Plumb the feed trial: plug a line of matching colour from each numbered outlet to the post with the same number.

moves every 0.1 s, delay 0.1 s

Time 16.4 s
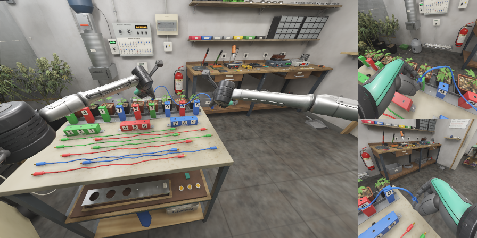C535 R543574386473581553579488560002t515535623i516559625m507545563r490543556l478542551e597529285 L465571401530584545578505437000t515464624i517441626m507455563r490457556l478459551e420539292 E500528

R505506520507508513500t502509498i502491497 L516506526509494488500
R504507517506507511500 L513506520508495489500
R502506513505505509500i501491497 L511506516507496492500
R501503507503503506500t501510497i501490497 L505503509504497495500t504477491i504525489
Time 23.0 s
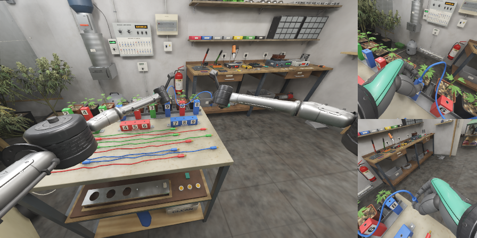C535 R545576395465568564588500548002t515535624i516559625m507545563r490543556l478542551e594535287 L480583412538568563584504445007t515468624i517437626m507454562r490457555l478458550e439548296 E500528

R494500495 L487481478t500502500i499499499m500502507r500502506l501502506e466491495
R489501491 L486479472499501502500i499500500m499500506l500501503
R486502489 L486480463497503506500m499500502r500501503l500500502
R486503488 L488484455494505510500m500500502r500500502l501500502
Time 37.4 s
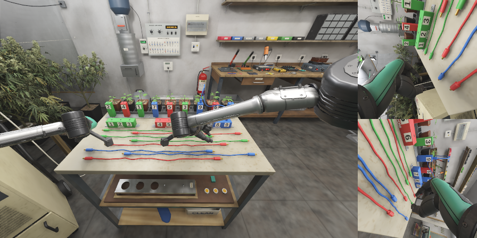C535 R533590343571571500500500600012t515528624i516567625m506543574r490540566l478539560e573519294 L396590342429571500500500400012t515472624i516434625m506456574r490460566l479461559e379536252 E500528

hold
R499513498i499499500 L500515500
R500525496500501500500t501507499i501492498m500500499r500500499l500500499 L502530500
R501531495t500501500i500498500m500500501r500499500l501500500 L502537500
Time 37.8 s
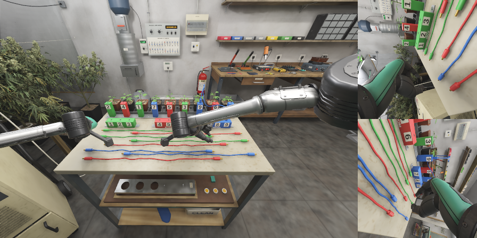C535 R533592343571571500500500600012t515528624i515566625m506543574r490540566l478539560e572520294 L396592342429571500500500400012t515472624i516434625m506456574r490460566l479461559e379536252 E500528

R501527497500501500500t501505499i501494499m499500500r500500499 L502532500
R500523497500501500500t501514496i502486496m500500498r500500497l500501498 L501526499
R500519498t500502500i500497500m500501500r500501500l500501500 L501521499
R500515499t499495502i498506502m500500501r500500501l500500501 L500516499
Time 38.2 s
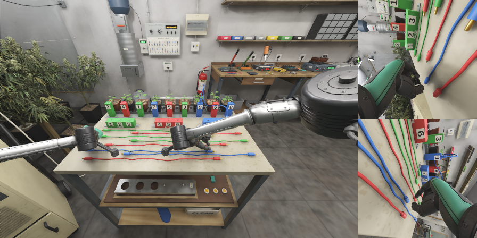C535 R533603341571571499501500600000t516535623i517557624m506543573r490540565l479539559e570526295 L396605342429570499500500400012t515472624i516434625m506456574r490460566l479461559e380539255 E500528

R500511500 L500512500
R500506503i499506501 L500507500
R500503506t500498500
R500502507 L500501499500500499500t501495499i501504499r500500499
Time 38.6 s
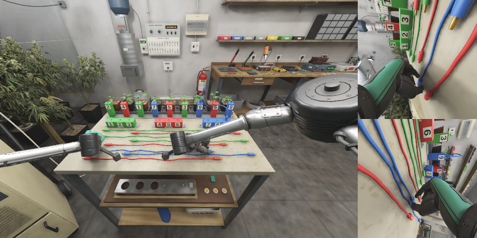C535 R533608341571571499501500600007t515531624i515563626m506544574r490540566l479539560e568528296 L396610342429570500500500400012t515473624i515434625m506456574r490460566l479461559e381541256 E500528

R500503507 Lt501488497i501511497m500500497r500500497l500500498
R500504504 Lt502483495i502517495l501500497
R500505502 Li502513496m500500497r500500497
Lt501495499i501506499m500500497r500500497l501499497
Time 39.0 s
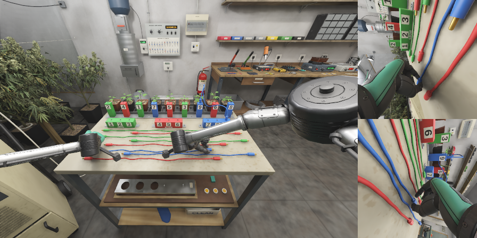C535 R533610344571571499501500600009t515530624i515564626m506544574r490540566l479539560e568529297 L397611342429571500500500400002t515465622i516440624m507456572r490460564l479461558e381541256 E500528

Lt500504502i500497501m500500497r500500497
Lt500506502i500496501m500500497l500500498
Li499496501m500500499r499499499
Lm500500502r499499501l500500501
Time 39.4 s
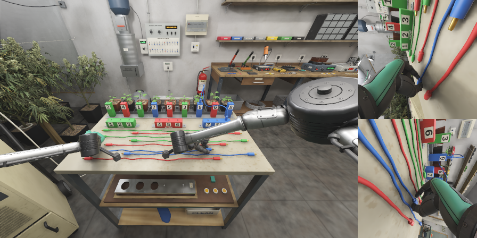C535 R533610344571571499501500600009t514530624i515563625m506544574r490540566l479539560e567530297 L397611342429571500500500400005t515467624i516439624m507456568r490460561l479460555e381541257 E500528

Rt501500500 L499501501m500500503r500499503l500500503
R500501499500497500500t501505500i501496500 Lt501494499i501505499
R500501497500493500500 L500502500t502484495i502515495m499500500r500499500l501500500
R500501497499492500500i501495500 Lt503475491i504523491m500500497r500500497l500500498
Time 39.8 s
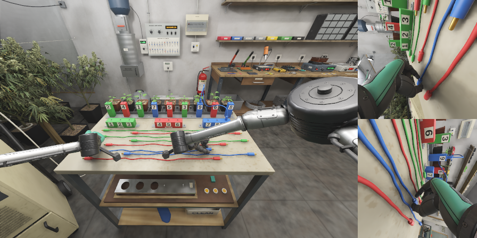C535 R533610344571571500500500600008t514530624i515563626m506544574r490540566l479539560e567529297 L397611342429571500500500400007t514469624i515438625m507456570r490459563l479460557e381541257 E500528

R499501497499495500500t501505500i501494500 L500502499t503477491i504524490r500500497
Rt500504500i501493499 Li505524489m500500497r500500497l500500498
R500501499t500500499i501496499 Lm500500497r500499497l501499498
Rt501510496i502486495m500500499r500500499l500500499 Lt503478491i503525489m500500497l501499498
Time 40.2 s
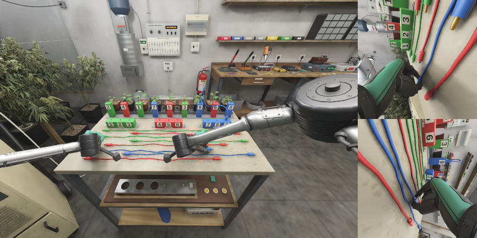C535 R533610343571570505493500600002t515535625i515561627m506543574r490540566l479539560e569528296 L396610342429571500501501400000t515463623i517441624m507456567r490459560l478460555e381541256 E500528

Rt502520492i504476490m500500497r500500497l500500497 Li505524489m500500497r500499498l500499498
R500499499t504527488i506471486l501500497
R499497499t503526489m500500497r500500497
R499494499m500500497r500500497l501501498 L500499499t504477490m500499499r499499499l500499499
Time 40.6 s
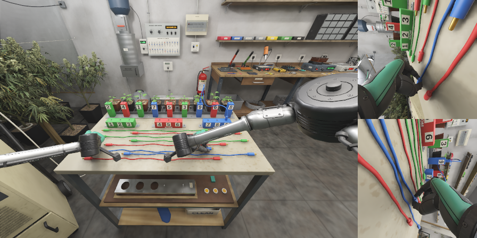C535 R533609344571570505493500600000t515537623i518559626m506544572r490540563l479539557e569528296 L396611342429571500500501400000t514464623i516441624m507456564r490458557l478459552e381541257 E500528

R499488501t503519493i503479491m500500497l500500498 L501493499e500495500
R498483500t502511497i502487496m500500497r500500497l500500498 L501485499
R498480499m500500497r500500497l500500498 L503475500t502484494i503517494r500499499l500500499
R499483499m500500497l500501498 L502477500t502492497i502510497m500500499
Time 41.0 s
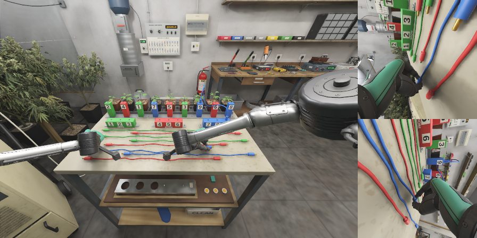C535 R532605343571570505493500600001t515536624i516559626m506544568r490540560l479539555e570526295 L397608341429571500500500400000t515464623i516441624m507455563r490457556l478458551e381540256 E500528

R499491500t502513496m500500497r500501498l500501498 L501487500
hold
Rm500500497r499501498l500501498 L500500500
R500500500
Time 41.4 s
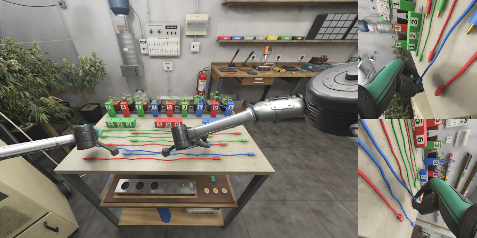C535 R532601343571571505493500600001t515535624i516558626m506544565r491541558l479541552e571523295 L397602342430571500500500400002t515465623i516441625m507455562r490457556l478458551e380538255 E500528

hold
R501499500501500501500m500501499r500502499 L501498500
R503492501503503505500 L507491502503497496500
R506483502506506509500 L514483504506495491500
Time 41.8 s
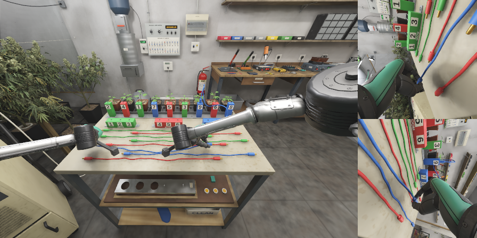C535 R532601343571571505493500600002t515535624i516558626m506544563r490542556l478541551e571523295 L398602342430571500500500400002t515465623i516441625m507455562r490457556l478458551e380538255 E500528

R508476504508509513500 L520476505508493487500
R510474505510511515500 L523473506509491484500
R511473509511512517500 L525472511510490482500
R512476512512513518500 L526472516510490481500e507491512
